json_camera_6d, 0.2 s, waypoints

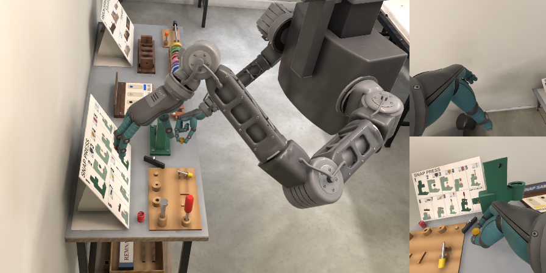R -90 10 1842, -24 97 -7, -97 -23 6, 7, tips 15 31 124, 15 61 126, 6 45 63, -10 43 56. L -129 6 1006, -12 75 65, 90 -20 39, 96, tips 15 12 123, 21 -106 124, 4 -106 125, -13 -107 122. Base. Camera 1319, 12 -75 -65
{"right": {"position": [-0.090, 0.010, 1.842], "rotation": [-0.045, -0.086, -0.995, -0.970, -0.233, 0.064], "gripper": 0.007, "thumb": [0.015, 0.031, 0.124], "index": [0.015, 0.061, 0.126], "middle": [0.006, 0.045, 0.063], "ring": [-0.010, 0.043, 0.056]}, "left": {"position": [-0.129, 0.006, 1.006], "rotation": [-0.424, -0.634, 0.647, 0.898, -0.200, 0.391], "gripper": 0.096, "thumb": [0.015, 0.012, 0.123], "index": [0.021, -0.106, 0.124], "middle": [0.004, -0.106, 0.125], "ring": [-0.013, -0.107, 0.122]}, "base": [0.000, 0.000, 0.000]}

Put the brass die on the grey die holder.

{"right": {"position": [-0.097, -0.027, 1.882], "rotation": [-0.050, -0.079, -0.996, -0.971, -0.230, 0.067], "gripper": 0.000, "thumb": [0.017, 0.045, 0.120], "index": [0.018, 0.048, 0.122], "middle": [0.006, 0.045, 0.063], "ring": [-0.010, 0.042, 0.056]}, "left": {"position": [-0.129, 0.006, 1.006], "rotation": [-0.424, -0.634, 0.647, 0.898, -0.200, 0.392], "gripper": 0.096, "thumb": [0.015, 0.012, 0.123], "index": [0.021, -0.106, 0.124], "middle": [0.004, -0.106, 0.125], "ring": [-0.013, -0.107, 0.122]}, "base": [0.000, 0.000, 0.000]}
